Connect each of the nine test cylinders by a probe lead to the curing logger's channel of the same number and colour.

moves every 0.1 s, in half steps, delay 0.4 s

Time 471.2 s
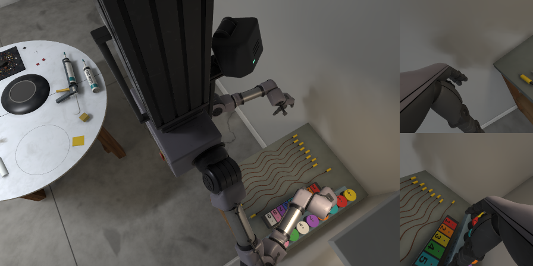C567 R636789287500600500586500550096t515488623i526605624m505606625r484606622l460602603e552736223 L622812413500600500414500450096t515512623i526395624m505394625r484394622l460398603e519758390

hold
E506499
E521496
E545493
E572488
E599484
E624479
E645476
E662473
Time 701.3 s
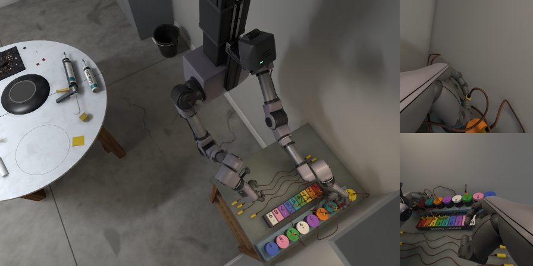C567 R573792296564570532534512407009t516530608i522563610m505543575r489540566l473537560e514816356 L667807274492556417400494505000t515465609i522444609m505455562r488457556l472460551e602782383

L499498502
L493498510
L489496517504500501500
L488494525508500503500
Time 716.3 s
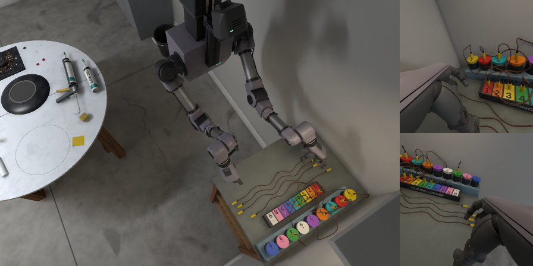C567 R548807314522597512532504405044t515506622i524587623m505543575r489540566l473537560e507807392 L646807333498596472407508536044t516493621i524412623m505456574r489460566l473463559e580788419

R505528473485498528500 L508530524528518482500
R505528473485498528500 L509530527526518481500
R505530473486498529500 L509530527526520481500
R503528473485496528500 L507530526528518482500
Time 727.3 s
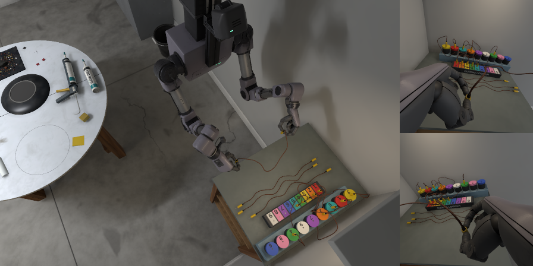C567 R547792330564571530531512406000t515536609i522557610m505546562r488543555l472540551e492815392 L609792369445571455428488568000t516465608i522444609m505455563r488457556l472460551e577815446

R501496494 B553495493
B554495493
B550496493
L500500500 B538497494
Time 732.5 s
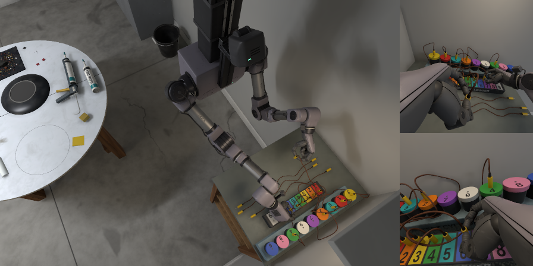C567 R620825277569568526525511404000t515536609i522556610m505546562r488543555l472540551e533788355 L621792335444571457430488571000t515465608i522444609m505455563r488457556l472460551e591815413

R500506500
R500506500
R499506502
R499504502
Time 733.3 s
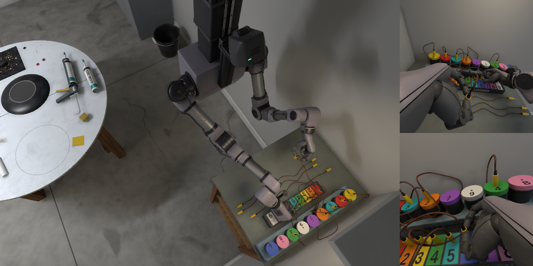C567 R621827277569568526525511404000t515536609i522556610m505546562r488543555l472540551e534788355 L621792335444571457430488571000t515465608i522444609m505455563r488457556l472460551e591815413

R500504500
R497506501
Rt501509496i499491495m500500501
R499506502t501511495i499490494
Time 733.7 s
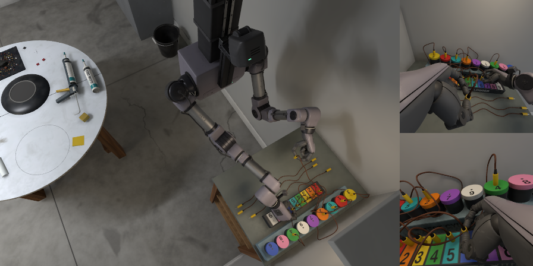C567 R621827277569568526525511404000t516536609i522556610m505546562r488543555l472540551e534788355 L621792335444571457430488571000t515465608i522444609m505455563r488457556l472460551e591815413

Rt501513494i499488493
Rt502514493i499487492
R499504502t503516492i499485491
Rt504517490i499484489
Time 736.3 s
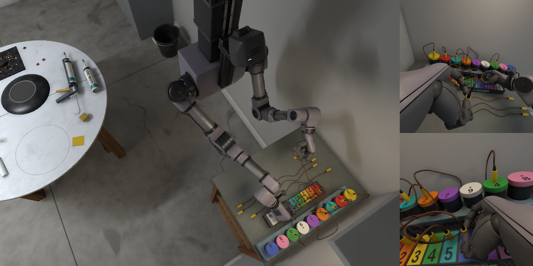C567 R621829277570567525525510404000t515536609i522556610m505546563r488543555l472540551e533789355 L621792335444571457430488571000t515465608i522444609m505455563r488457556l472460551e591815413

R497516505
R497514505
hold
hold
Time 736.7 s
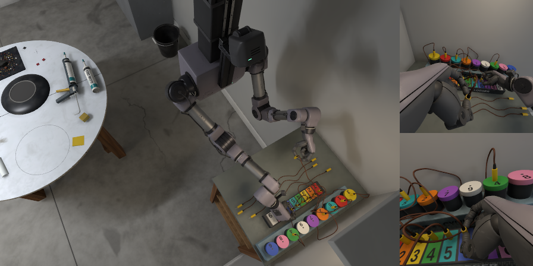C567 R621830277569567525525510404000t515536609i522556610m505546563r488543555l472540550e533789355 L621792335444571457430488571000t515465608i522444609m505455563r488457556l472460551e591815413

R499506502t505526483i498477482m500499501r500500501l500500501
R500500500t503514492i499488491m500499504r500498505l500498502
R501498498t501500498i500502498m500498509r500498508l500498504
R498494496t501494499i501507499m500500508r500500507l500498505
R483484493t501493500i501508500m500500506r500499506l500499505
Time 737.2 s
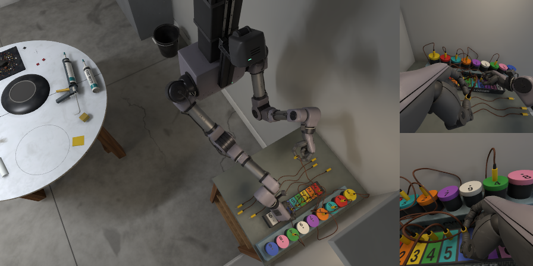C567 R621830277569568525525511404000t515536609i522556610m505545563r488543555l472540551e533789354 L621792335444571457430488571000t515465608i522444609m505455563r488457556l472460551e591815413

R466472487t501493500i501507501m500500504r500499504l500499506
R453454486t500497501i500502501l500500504
R443434487t500500501
R434428498500498500500t500501500i500499500
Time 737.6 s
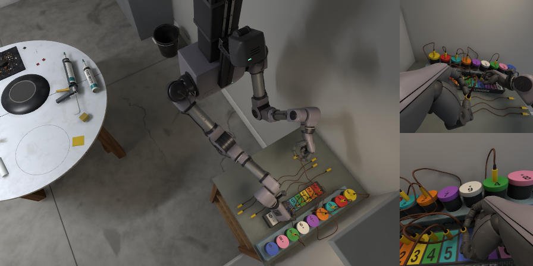C567 R619828276569568526525511404006t515532608i522561609m505544572r489541564l473538556e533789354 L621792335444571457430488571000t515465608i522444609m505455563r488457556l472460551e591815413

R424434511502496501500
R417440523
R414446533501496503500
R412454539
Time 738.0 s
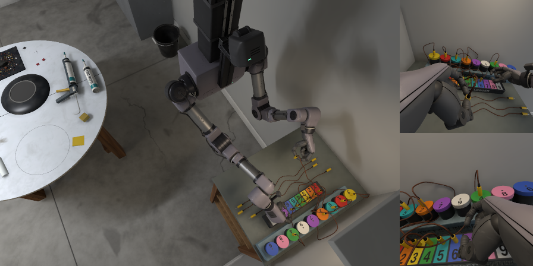C567 R606814274569568526525511404009t516529609i522563610m505543574r489540566l473537560e528796355 L621792335444571457430488571000t515465608i522444609m505455563r488457556l472460551e592815413

R412456543
R413460546502496501500
R412462548501496503500
R412464551
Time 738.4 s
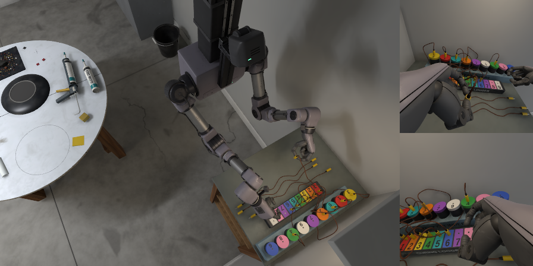C567 R589804280568569526526511404009t516530608i522563610m505543574r489540566l473538560e521804359 L621792335444571457430488571000t515465608i522444609m505455563r488457556l472460551e592815413

R415466550501498503500
R425472544
R442478536502496501500
R467486520
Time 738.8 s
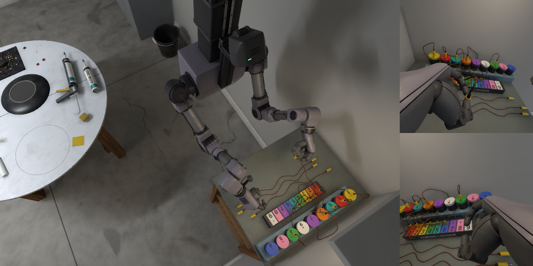C567 R568795292567570527527511404009t516530608i522563610m505543574r489540566l473538560e512812362 L621792335444571457430488571000t515465608i522444609m505455563r488457556l472460551e592815413

R489494507502498501500
hold
hold
B500499499
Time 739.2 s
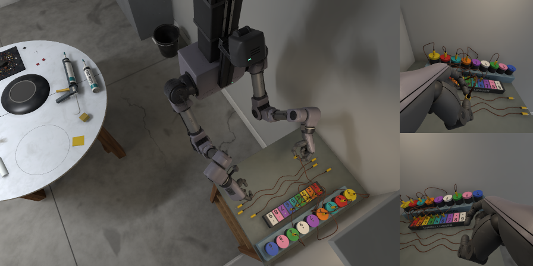C567 R558791298566570528528511405009t516530608i522563610m505543574r489540566l473538560e504815361 L621792335444571457430488571000t515465608i522444609m505455563r488457556l472460551e592815413

B502491491
B507477477
B512462462
R495498493 B515451451
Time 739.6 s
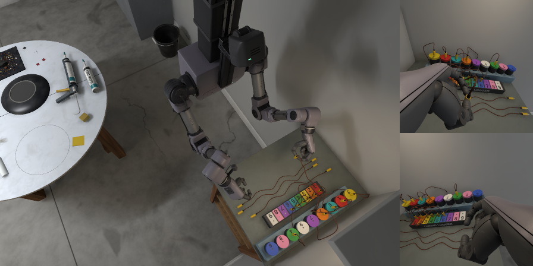C567 R558791298565570528528512405009t516530608i522563610m505543574r489540566l473538560e504815361 L621792335444571457430488571000t515465608i522444609m505455563r488457556l472460551e591815413

B515448447
B514454452
B511465464
B506479479
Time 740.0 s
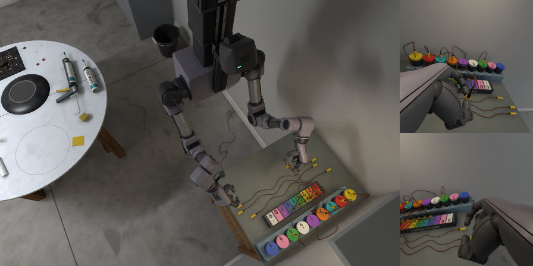C567 R534791284568570522519512402009t516530608i522563610m505543574r489540566l473538560e486815352 L600792315440571463438488577000t515465608i522444609m505455563r488457556l472460551e578815395

hold
hold
hold
hold
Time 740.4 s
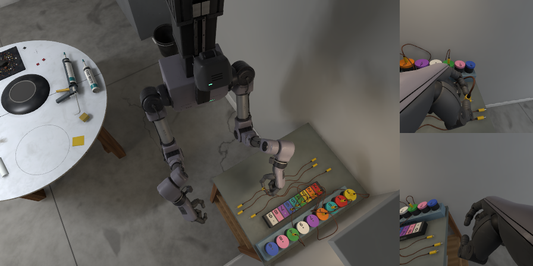C567 R504791271570570514508512401009t516530608i522563610m505543574r489540566l473538560e465815344 L573792294436571470447488584000t515465608i522444609m505455563r488457556l472460551e562815377

hold
hold
hold
hold
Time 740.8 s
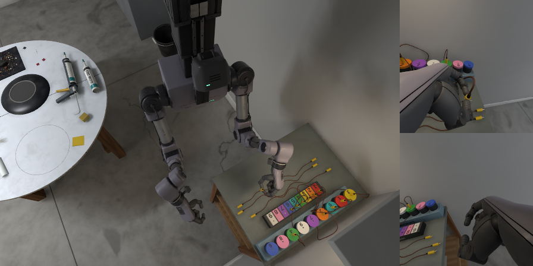C567 R506791272570570514508512401009t516530608i522563610m505543574r489540566l473538560e466815345 L575792295436571469447488584000t515465608i522444609m505455563r488457556l472460551e562815377

L508492471500486500500
L516486440497474501500
L518482420497466501500t501491496
L522482415498462499500t501490495i499510494
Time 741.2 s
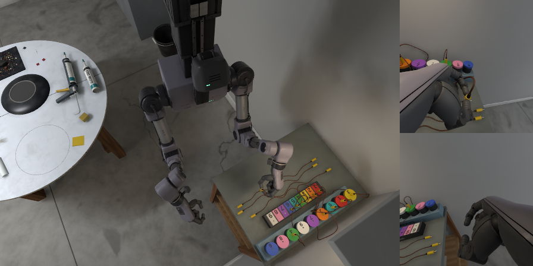C567 R506791272570570514508512401009t516530608i522563610m505543574r489540566l473538560e466815345 L575792295436571469447488584000t515465608i522444609m505455563r488457556l472460551e562815377

L519482416498462499500t502488494i499511493
L519484416498460499500t503486493i499513492
L518488420498460499500t503485492i499514491
L516492419498460499500t504483491i499516490
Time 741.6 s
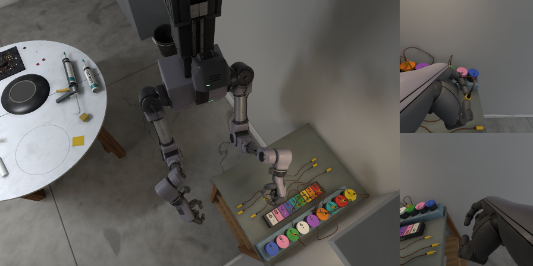C567 R506791272570570514508512401009t516530608i522563610m505543574r489540566l473538560e466815345 L579788277445570453427488568000t514465608i522444610m505455563r488457556l472460551e555809368

L515498423498460499500
L514502425498458499500
L512512432496460499500t504483491
L510522438496460499500
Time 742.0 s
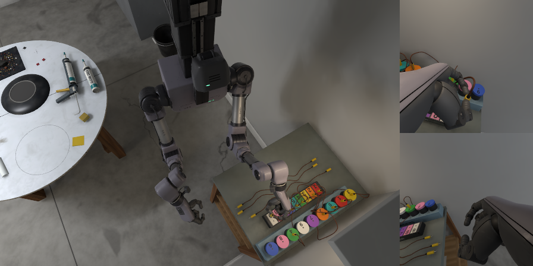C567 R506791272570570514508512401009t516530608i522563610m505543574r489540566l473538560e466815345 L584786260460569440412488545000t514464608i522444610m505455563r488457556l472460551e549800359

L507538446498460499500
L505550453498462499500
L502560467498474499500
L500560481
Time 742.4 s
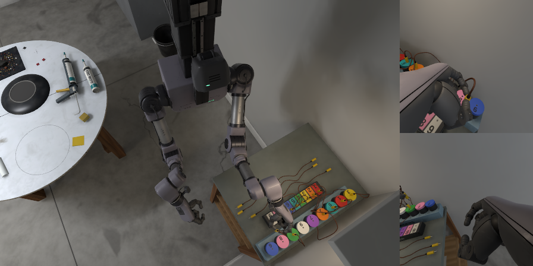C567 R506791272570570514508512401009t516530608i522563610m505543574r489540566l473538560e466815345 L586789247476568431403488522000t514464608i522444610m505455563r488457556l472460551e547792353

L501540492t504485492i499515490
Lt503490495i499511493
Lt503492497i499509495
L500500500
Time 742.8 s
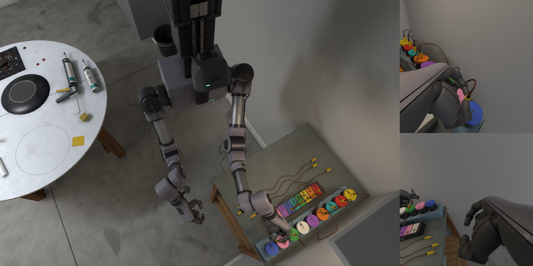C567 R506791272570570514508512401009t516530608i522563610m505543574r489540566l473538560e466815345 L588800239489568427401489504000t513464608i522444610m505455563r488457556l472460551e546788351

hold
hold
hold
hold
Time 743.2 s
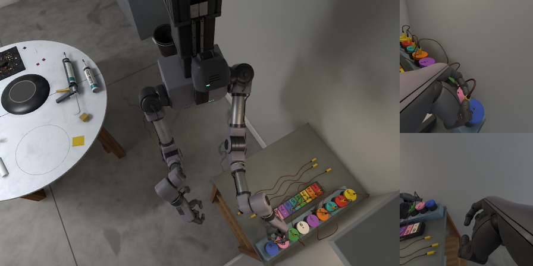C567 R506791272570570514508512401009t516530608i522563610m505543574r489540566l473538560e466815345 L588802239489568427401489504000t514464609i522444610m505455563r488457556l472460551e547789351

hold
L500506487497498501500
L498510474
L497512465497500501500
L498512468497500503500
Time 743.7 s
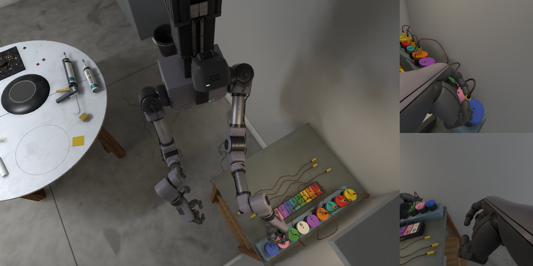C567 R506791272570570514508512401009t516530608i522563610m505543574r489540566l473538560e465815345 L588802239489568427401489504000t514464609i522444610m505455563r488457556l472460551e547789351

L499512478t502491495i499510494
L498512487t503489494i499511493
L498510493t503490495i499510494
L499510497t503491496i500509495
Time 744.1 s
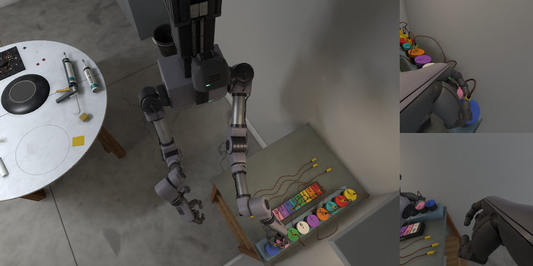C567 R506791272570570514508512401009t516530608i522563610m505543574r489540566l473538560e466815345 L587804234489566426401488504000t514464609i522444610m505455563r488457556l472460551e549783348

L500508500
L500508500
L500506500
L500506500
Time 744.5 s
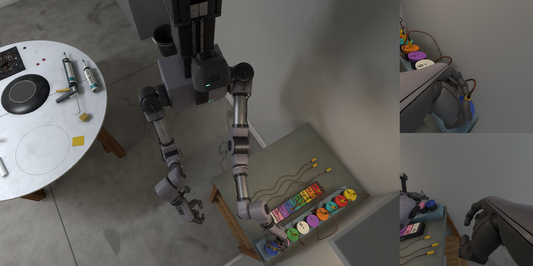C567 R506791272570570514508512401009t516530608i522563610m505543574r489540566l473538560e466815345 L587807231489566426401487503000t514464609i522444610m505455563r488457556l472460551e550781347

hold
hold
hold
hold
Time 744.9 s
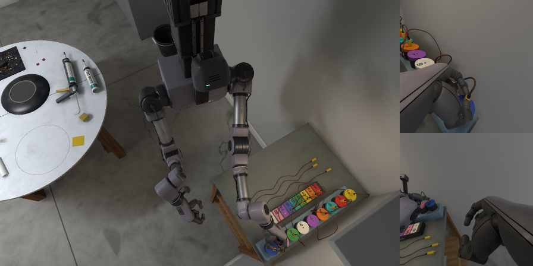C567 R506791272570570514508512401009t516530608i522563610m505543574r489540566l473538560e466815345 L587808231489566425401487503000t515465609i522444610m505455563r488457556l472460551e550781347

hold
hold
hold
hold
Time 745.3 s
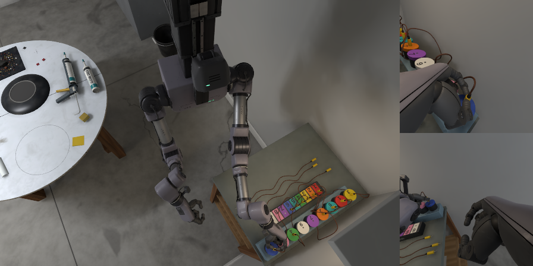C567 R506791272570570514508512401009t516530608i522563610m505543574r489540566l473538560e465815345 L587808231489566426401487503000t515465609i522444610m505455563r488457556l472460551e550781347

hold
hold
hold
hold
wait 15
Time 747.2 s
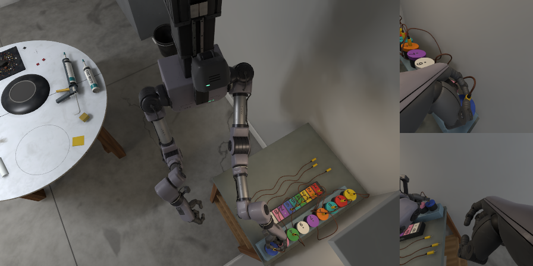C567 R506791272570570514508512401009t516530608i522563610m505543574r489540566l473538560e466815345 L587808231489566426401487503000t515465609i522444610m505455563r488457556l472460551e550781347

hold
hold
hold
hold
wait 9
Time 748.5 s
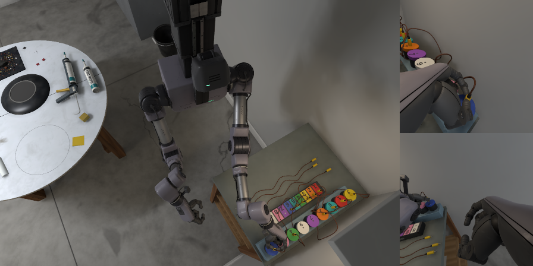C567 R506791272570570514508512401009t516530608i522563610m505543574r489540566l473538560e466815345 L587808231489566426401487503000t515465609i522444610m505455563r488457556l472460551e550781347

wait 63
Lt502490495i499510494
L500502500t503487493i499513492
L499506502t503486493
L499508502i499513491
L499510502t503485492i499515490
L499512504t503482490i499517488
L499512504t504479488i499519486
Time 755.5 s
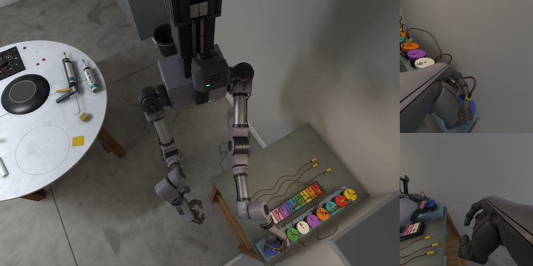C567 R506791272570570514508512401009t516530608i522563610m505543574r489540566l473538560e466815345 L587808231489566425401487503000t515465609i522444610m505455563r488457556l472460551e550781347

L499510502t504477486i498521484
L500510500t505475484i498523482
L499510502t506472481i498525479
L499512502
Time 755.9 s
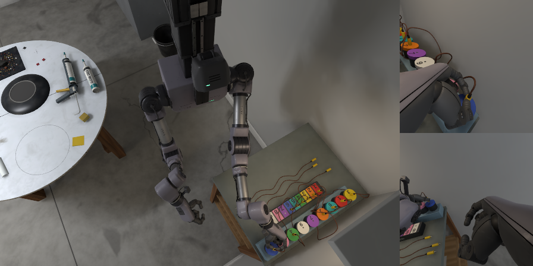C567 R506791271570570514508512401009t516530608i522563610m505543574r489540566l473538560e466815345 L587810231489566425401487503000t515465609i522444610m505455563r488457556l472460551e550782347

L499514504
L499516504
L499518504
L499520504
